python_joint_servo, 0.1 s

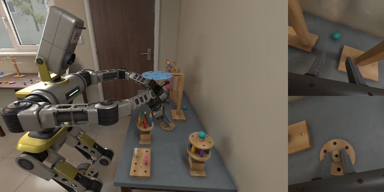R joints 87 -10 -97 53 -121 71 73, 602 90 25, 56 -3 -83, -5 -100 0, 23. L joints 86 48 -92 88 -133 56 62, 646 286 61, 72 10 -69, 14 -99 0, 46. Torso joints 236. Base. Camera 527 -586 513, -9 90 -42, 100 9 -1
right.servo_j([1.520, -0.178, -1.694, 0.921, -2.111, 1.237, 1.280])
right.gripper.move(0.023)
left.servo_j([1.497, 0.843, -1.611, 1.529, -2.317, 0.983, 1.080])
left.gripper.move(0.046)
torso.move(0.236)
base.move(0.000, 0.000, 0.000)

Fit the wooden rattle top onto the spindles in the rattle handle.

right.servo_j([1.530, -0.167, -1.690, 0.948, -2.109, 1.251, 1.291])
right.gripper.move(0.000)
left.servo_j([1.487, 0.779, -1.599, 1.370, -2.280, 0.913, 0.992])
